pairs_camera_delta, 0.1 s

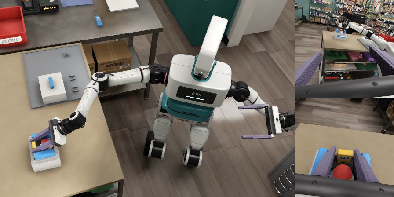R -536 222 1482, -85 48 22, -30 -78 56, 48. L 447 111 1480, -100 5 1, -4 -96 28, 128. Base. Camera 1471, 10 -61 -79

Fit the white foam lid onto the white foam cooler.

R: position x=+1 y=-5 z=-6 rotation rx=+0.1 ry=+0.1 rz=+0.0 grip=+1 | L: position x=+0 y=+0 z=+0 | base forward=+0 left=+0 turn_left=+0.0
